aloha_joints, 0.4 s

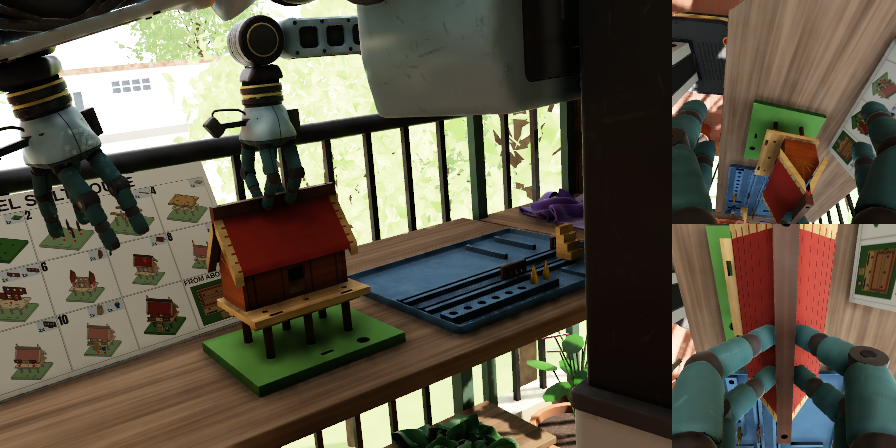R joints 77 17 -85 89 77 -91 81, 463 -7 228, 1 0 -100, 99 -17 1, 8, tips 19 -11 130, 19 13 131, -19 12 130, -19 -12 130. L joints 47 71 -47 115 88 -88 -137, 423 277 258, 2 -21 -98, 100 7 0, 112, tips 19 66 131, 19 -66 131, -19 -66 131, -19 66 131. Torso joints 799. Base. Camera -298 556 398, 73 -65 -23, -68 -73 -11
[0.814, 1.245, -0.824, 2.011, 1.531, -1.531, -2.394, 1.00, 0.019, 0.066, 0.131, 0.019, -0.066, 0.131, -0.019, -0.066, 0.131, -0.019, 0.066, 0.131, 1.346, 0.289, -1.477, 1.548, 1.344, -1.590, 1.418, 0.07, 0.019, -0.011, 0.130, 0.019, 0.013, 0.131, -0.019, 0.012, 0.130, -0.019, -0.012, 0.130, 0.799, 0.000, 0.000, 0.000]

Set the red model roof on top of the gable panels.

[0.814, 1.245, -0.824, 2.012, 1.531, -1.530, -2.394, 0.99, 0.019, 0.066, 0.131, 0.019, -0.066, 0.131, -0.019, -0.066, 0.131, -0.019, 0.066, 0.131, 1.329, 0.289, -1.488, 1.544, 1.328, -1.572, 1.415, 0.00, 0.019, 0.007, 0.121, 0.019, -0.016, 0.113, -0.019, -0.015, 0.114, -0.019, 0.016, 0.114, 0.799, 0.000, 0.000, 0.000]
